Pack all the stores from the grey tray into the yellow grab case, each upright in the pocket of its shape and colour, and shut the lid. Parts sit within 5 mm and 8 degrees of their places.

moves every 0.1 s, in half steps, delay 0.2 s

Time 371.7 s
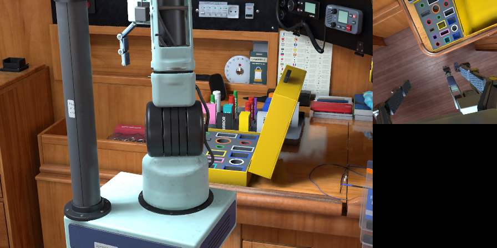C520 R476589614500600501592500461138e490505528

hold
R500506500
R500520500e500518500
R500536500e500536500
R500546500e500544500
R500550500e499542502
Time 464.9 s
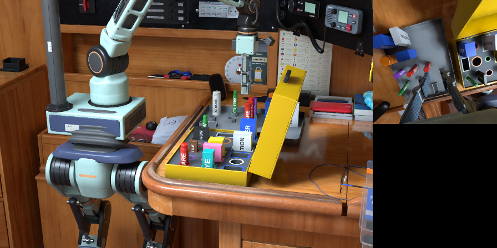C520 R550635724499600499474499403033e478534687

R503536508
R501526498
R500514500
hold
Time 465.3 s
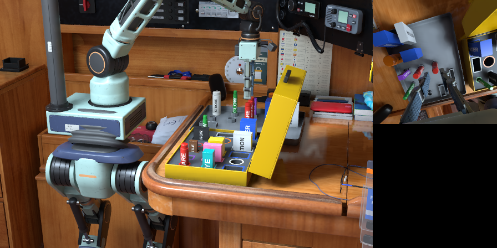C520 R552642728500600500474500403033e483537688

hold
hold
hold
R502514496
R501528494
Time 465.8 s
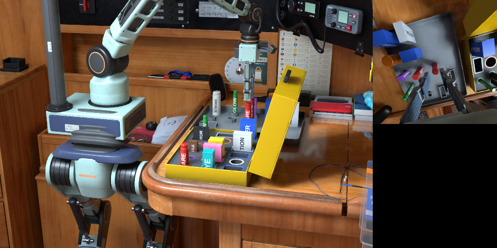C520 R552643728500600500474500403033e483537687

R502534496
R500530500
R500526500
R501520498
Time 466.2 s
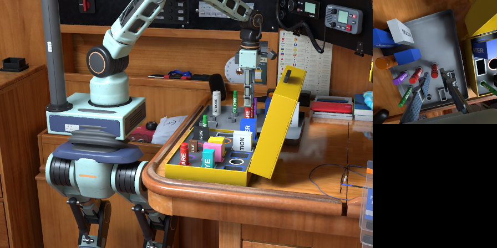C520 R552649728500600500474500403033e486540686

R500512500
hold
hold
R500500500500500500484
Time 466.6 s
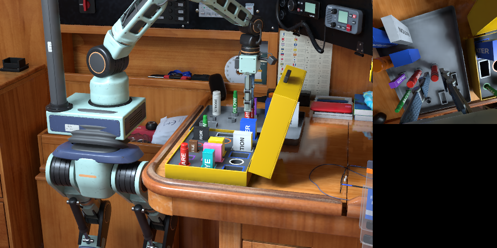C520 R552652728500600500474500403033e487541686

hold
hold
hold
R500496500
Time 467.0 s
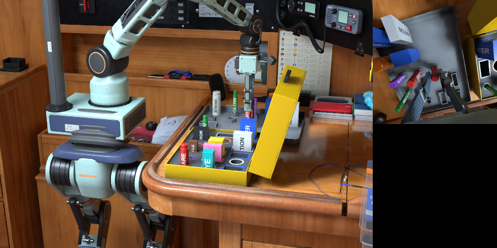C520 R552652728500600500474500403022e487541686

R500476500
R498452499
R496428489
R495420475
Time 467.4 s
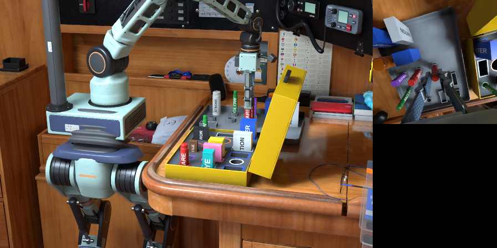C520 R552645727500600500474500403022e484539686

R490426453e449468495
R486444433
R484460420
R483470412
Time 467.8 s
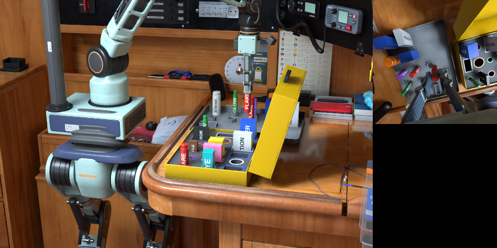C520 R550632718500600500474500403022e474532685

R485478408
R489480405
R492482407
R492484409
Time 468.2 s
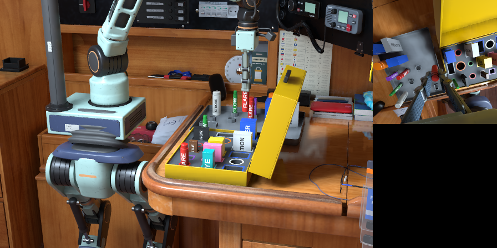C520 R546625695500600500474500403022e464530679

R492494407e481504480
R492508411e487508476
R495532428e498514472
R497554452
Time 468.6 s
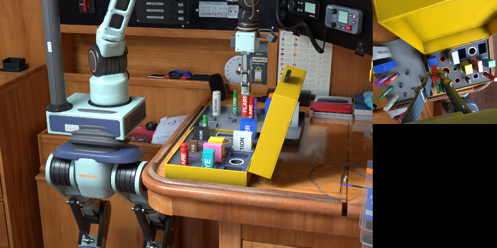C520 R545625678500600500474500403022e460531674

R498558477
R499548493
R500532500
R502520501
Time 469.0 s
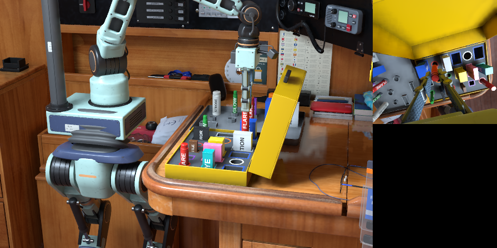C520 R544637671500600500474500403022e462535669

R500510500
hold
hold
hold
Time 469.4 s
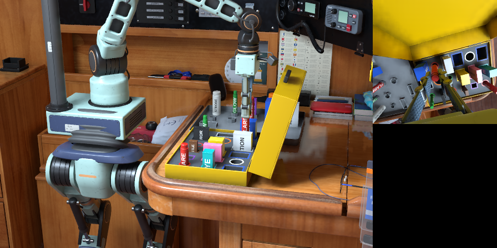C520 R544639671500600500474500403022e463536668

R500504500
R503508499
R503516499
R500524500
R499530502
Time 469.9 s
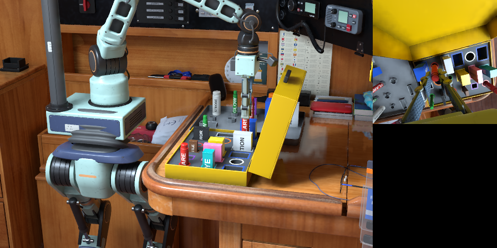C520 R545640671500600500474500403022e464537667

R500532500
R501532498
R500532500
R499526502
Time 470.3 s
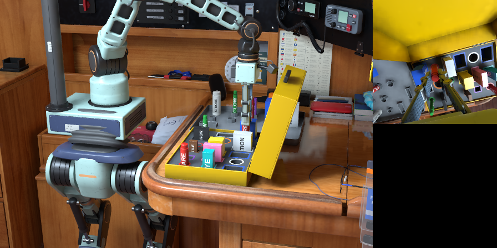C520 R544647671500600500474500403022e466539665

R500518500
hold
hold
hold
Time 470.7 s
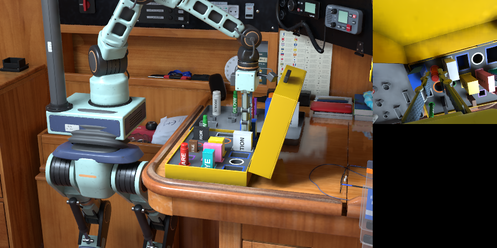C520 R544652671500600500474500403022e467541664

hold
hold
R499502497
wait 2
R499502497500500500510
R501502498500500500505
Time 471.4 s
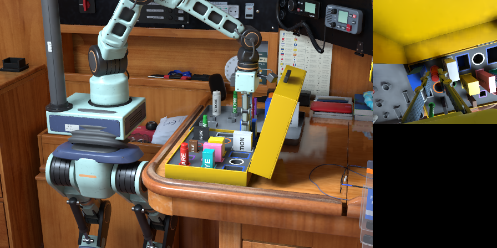C520 R544652671500600500474500403022e467541664

hold
hold
R499486502
R497464501
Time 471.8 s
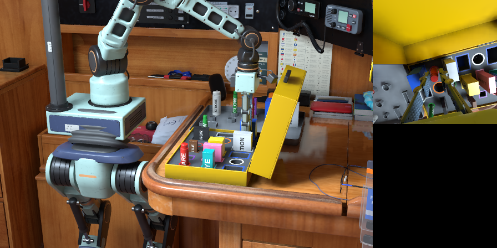C520 R545652671500600501474501403027e467541664

R501442507
R506424519
R512428539499500502506
R519444565e509480540
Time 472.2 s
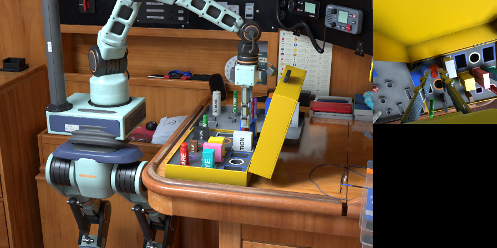C520 R545643672500600500474500403027e464537667

R524470583
R525490590500500500500
R522500591
R519502592
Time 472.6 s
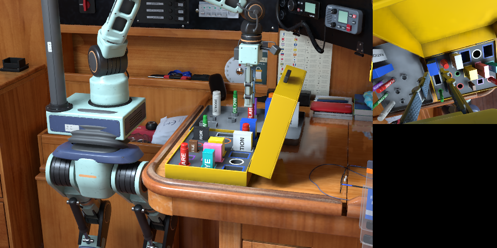C520 R549633687500600500474500403033e468534675

R517502593
R513502596
R511504595
R509504596
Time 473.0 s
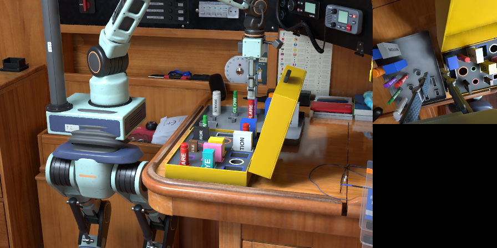C520 R553633707500600499474499403033e475535681

R507504595e532504540
R507504595
R507506590
R505512580
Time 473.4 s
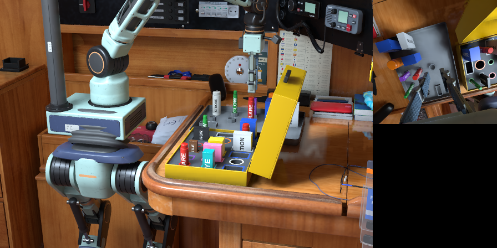C520 R555634728500600500474499403033e483537690

R503524562
R501536530
R501536507
R502526501
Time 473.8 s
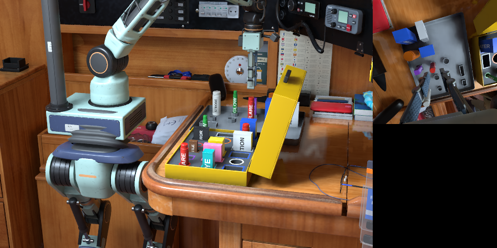C520 R556638744500600499474499403033e490540695

R499516502
hold
hold
hold
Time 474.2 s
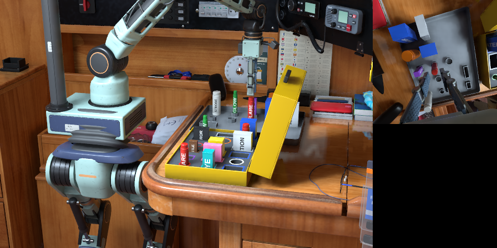C520 R556643744500600500474500403033e491541695

R502512501
R502526501
R502534501
R502530501
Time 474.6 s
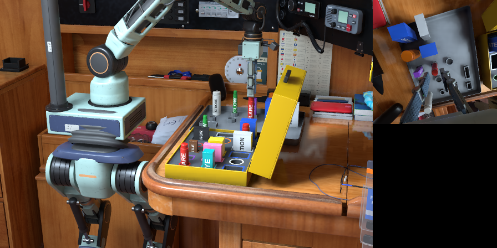C520 R557646744500600500474500403033e492542695

R500526500
R500520500
R500512500
hold
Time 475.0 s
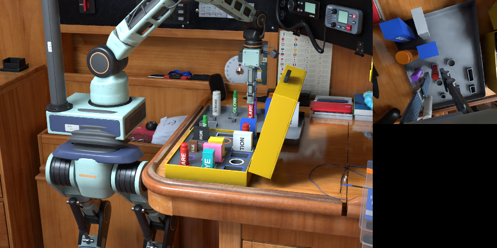C520 R557652744500600500474500403033e494545695

hold
R501498498500500500484
hold
R500500500
hold
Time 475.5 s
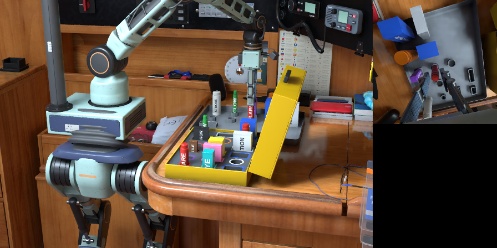C520 R557652744500600500474500403030e494545695

hold
hold
R500496500500500500494
R500478500
R496456494
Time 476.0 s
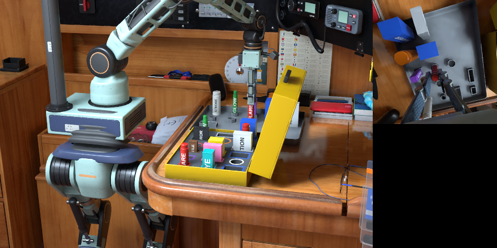C520 R557652744500600500474500403022e494545695

R485450468
R469454440e444460474
R463462421e433458469
R458470417
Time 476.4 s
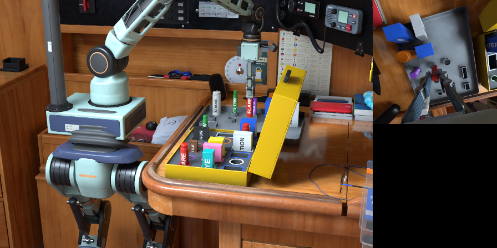C520 R552641735501600500474500403022e486538691

R455476415
R454480417
R451482418
R447482418
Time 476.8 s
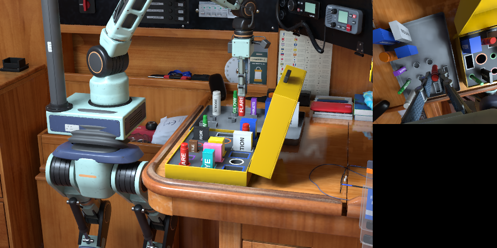C520 R544636719501600500474501403022e470531685

R446482420
R446484420
R445486422e435476519
R443486421
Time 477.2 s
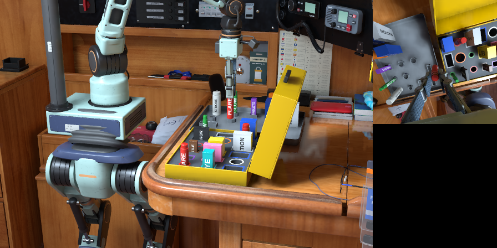C520 R532632702501600500474501403022e454525684

R442486422
R441488422
R440490423
R441494422
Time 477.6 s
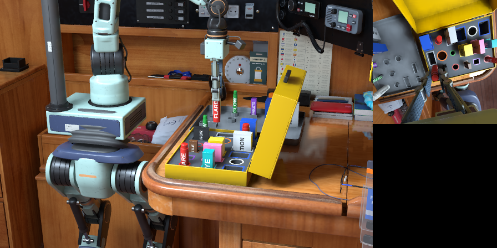C520 R519630685501600500474500403022e440520691

R444508428
R455522442
R473534464
R492538485
